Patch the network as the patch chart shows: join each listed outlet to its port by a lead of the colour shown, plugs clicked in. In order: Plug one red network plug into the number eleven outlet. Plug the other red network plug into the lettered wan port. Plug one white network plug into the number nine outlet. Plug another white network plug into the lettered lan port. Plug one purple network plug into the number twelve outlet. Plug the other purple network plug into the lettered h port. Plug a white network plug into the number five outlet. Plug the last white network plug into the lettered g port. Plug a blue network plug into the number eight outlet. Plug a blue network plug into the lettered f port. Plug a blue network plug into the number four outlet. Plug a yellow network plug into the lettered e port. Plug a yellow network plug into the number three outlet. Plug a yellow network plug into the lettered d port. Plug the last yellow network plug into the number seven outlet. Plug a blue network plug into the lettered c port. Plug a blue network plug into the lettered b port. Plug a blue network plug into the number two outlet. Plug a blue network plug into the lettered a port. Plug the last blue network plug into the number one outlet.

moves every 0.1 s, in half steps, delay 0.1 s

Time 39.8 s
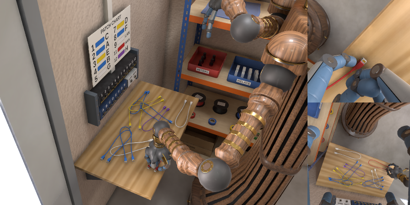C541 R595664586513597480429495430195t500390679i609500679m500609679r391500679e594620500 L519807472498600498458498409000t500481648i520500679m500523612r480500679e561695387

hold
Lt500493492
Lt500493493
L502500500
Lt500493493
L504502502502500498500
Lt500492490
L502500500
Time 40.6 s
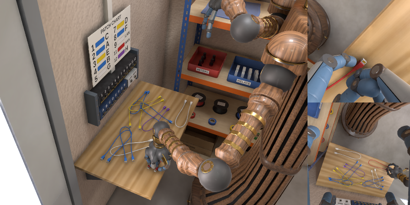C541 R595664586513597480429495430195t500390679i609500679m500609679r391500679e594620500 L519808472499600499458499409000t500481650i520500679m500523612r480500679e561696387

hold
hold
L502498502i492500499
Lt500493491r508500499
Lt500493492i492500499
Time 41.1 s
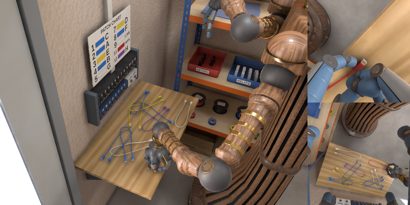C541 R595664586513597480429495430195t500390679i609500679m500609679r391500679e594620500 L519808472499600499458499409000t500481649i517500679m500523612r480500679e562696387

Lt500493493i493500499r508500499
Lt500493493i492500499r508500499
hold
Lt500492490r508500499
Li490500496
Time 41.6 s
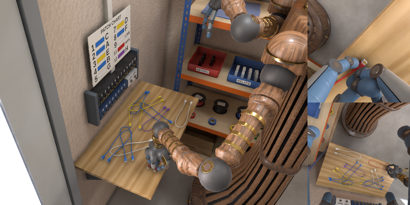C541 R595664586513597480429495430195t500390679i609500679m500609679r391500679e594620500 L519807472499600499458499409000t500481650i513500681m500523612r485500681e562696387

Lt500493490i487500494r510500497
Li485500492r515500493
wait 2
L502498500
L502494500
L502486502
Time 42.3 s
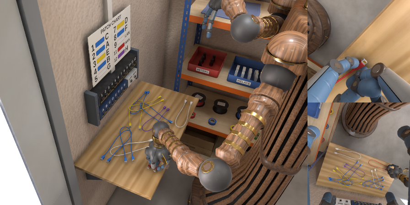C541 R595664586513597480429495430195t500390679i609500679m500609679r391500679e594620500 L519807472499600499458499409000t500481649i513500681m500524611r485500682e562695386

L502478502
L500478502
L494482505
L485488511
L477494514
